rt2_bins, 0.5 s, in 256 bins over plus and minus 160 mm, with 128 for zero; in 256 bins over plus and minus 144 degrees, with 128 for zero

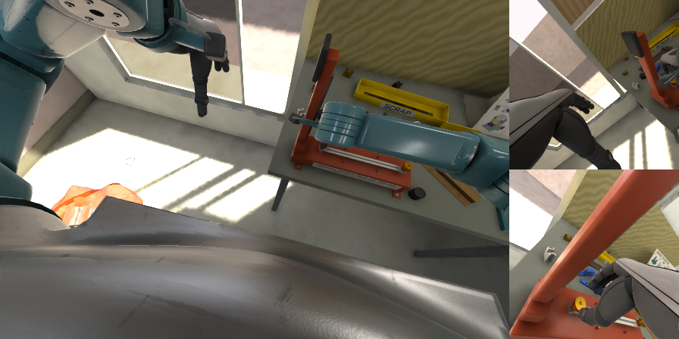R 478 -120 908, 8 -4 -100, 88 -46 9, 38, tips 15 20 125, 24 73 126, 6 73 125. L 387 158 1107, 0 0 -100, -100 0 0, 96, tips 15 12 123, 21 -106 124, 4 -106 125. Base. Camera 121 15 1359, 42 10 -90, 24 -97 0

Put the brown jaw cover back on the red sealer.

0 130 46 131 129 129 124 154 128 128 128 128 128 128 128 128 128 128 128 128 128 128 128 0 128 128 128 128 128 128 128 128 128 128 128 128
